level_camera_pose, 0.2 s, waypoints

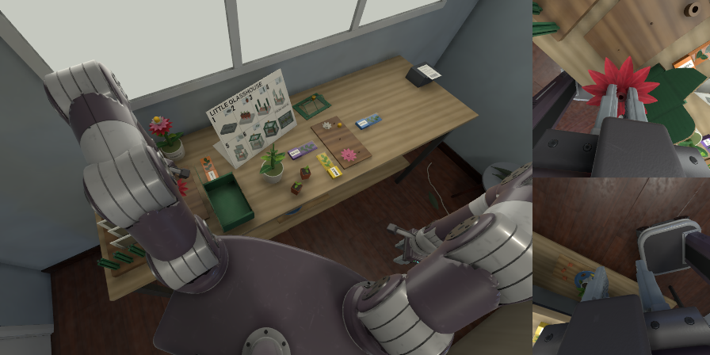R 457 835 178, 0 100 0, -36 0 -93, 40. L -326 733 376, 0 100 0, 37 0 93, 15. Base. Camera 1795, 0 87 50, 100 0 0
R614709295500600500464500407040 L419683344500600500537500593015 B500500500

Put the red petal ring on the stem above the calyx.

L426672347501600499529500596011
